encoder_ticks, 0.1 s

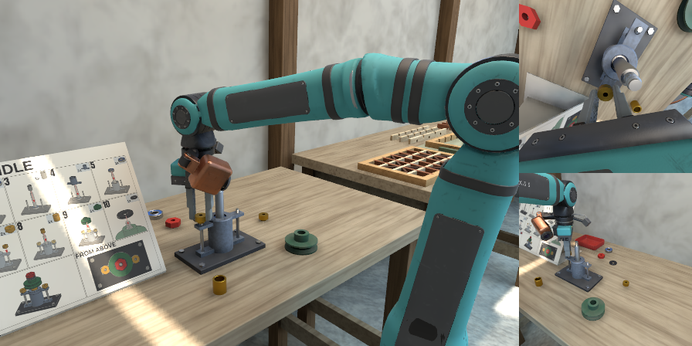R joints -22 -14 116 0 78 -115, 474 171 114, 0 0 -100, -67 -74 0, 26. Base. Camera -325 541 489, 80 -52 -31, -55 -84 0
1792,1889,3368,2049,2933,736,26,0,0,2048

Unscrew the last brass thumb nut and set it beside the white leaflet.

1792,1889,3365,2050,2939,397,0,0,0,2048
